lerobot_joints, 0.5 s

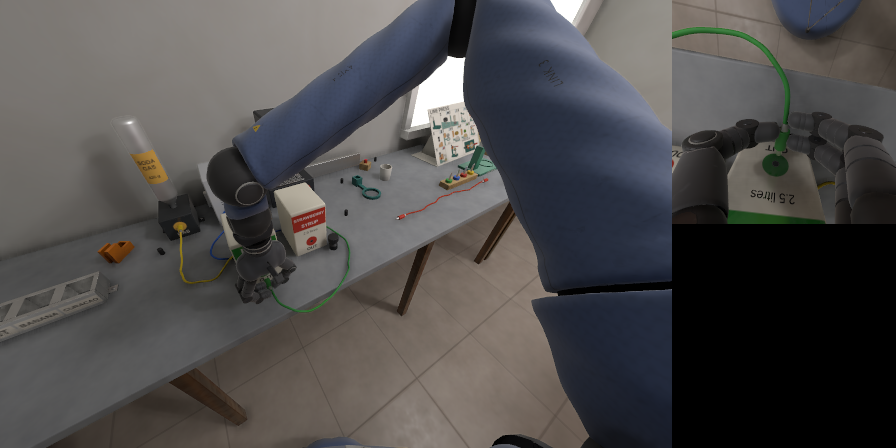R joints 118 4 -110 127 -60 6 88, 501 141 44, 9 6 -99, -55 84 0, 8, tips 0 -16 159, 15 14 161, -15 14 161. Torso joints 562. Base. Head -5 40. Camera 140 -8 568, 76 -6 -65, -8 -100 0
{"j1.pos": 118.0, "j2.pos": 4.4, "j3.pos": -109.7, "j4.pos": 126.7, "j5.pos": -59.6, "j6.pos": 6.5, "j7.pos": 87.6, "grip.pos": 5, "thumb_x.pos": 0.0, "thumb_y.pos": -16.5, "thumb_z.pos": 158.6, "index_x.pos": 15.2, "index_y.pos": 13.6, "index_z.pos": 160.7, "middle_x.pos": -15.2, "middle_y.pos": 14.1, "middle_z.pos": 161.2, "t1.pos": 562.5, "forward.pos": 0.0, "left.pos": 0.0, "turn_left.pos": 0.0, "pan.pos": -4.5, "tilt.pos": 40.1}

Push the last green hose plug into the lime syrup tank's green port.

{"j1.pos": 118.0, "j2.pos": 4.5, "j3.pos": -109.7, "j4.pos": 125.6, "j5.pos": -59.8, "j6.pos": 7.0, "j7.pos": 87.6, "grip.pos": 0, "thumb_x.pos": 0.0, "thumb_y.pos": -13.5, "thumb_z.pos": 157.4, "index_x.pos": 15.2, "index_y.pos": 11.6, "index_z.pos": 159.6, "middle_x.pos": -15.2, "middle_y.pos": 9.5, "middle_z.pos": 159.0, "t1.pos": 562.5, "forward.pos": 0.0, "left.pos": 0.0, "turn_left.pos": 0.0, "pan.pos": -4.5, "tilt.pos": 40.1}
